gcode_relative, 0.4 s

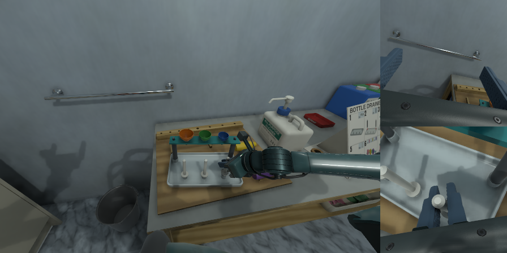R 419 -214 91, 62 32 -72, 45 -89 0, 11. L 323 314 525, 98 -11 -17, -10 -99 7, 110. Base. Head -12 36. Camera 115 -18 514, 79 -17 -59, -21 -98 0

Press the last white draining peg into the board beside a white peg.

T1 G91 G1 X2.9 Y0.1 Z-2.9 A0.0 B0.0 C0.0 S0.0
